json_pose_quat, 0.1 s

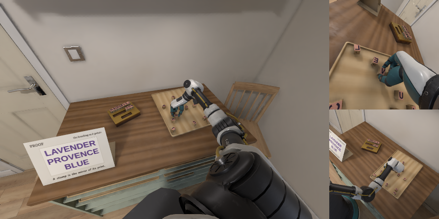R 444 -486 880, -7 6 -100, 61 79 0, 9, tips 15 29 124, 16 63 125, 7 44 70, -10 40 62, -21 40 56. Base. Head -40 42. Camera 68 -60 1470, 55 -47 -69, -64 -77 1
{"arm": {"position": [0.444, -0.486, 0.880], "rotation": [0.041, -0.323, -0.945, -0.015], "gripper": 0.009, "thumb": [0.015, 0.029, 0.124], "index": [0.016, 0.063, 0.125], "middle": [0.007, 0.044, 0.070], "ring": [-0.010, 0.040, 0.062], "little": [-0.021, 0.040, 0.056]}, "base": [0.000, 0.000, 0.000], "head": [-0.698, 0.740]}

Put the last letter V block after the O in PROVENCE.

{"arm": {"position": [0.444, -0.485, 0.882], "gripper": 0.000, "thumb": [0.016, 0.045, 0.119], "index": [0.018, 0.047, 0.120], "middle": [0.007, 0.044, 0.067], "ring": [-0.010, 0.040, 0.059], "little": [-0.021, 0.039, 0.054]}, "head": [-0.695, 0.739]}
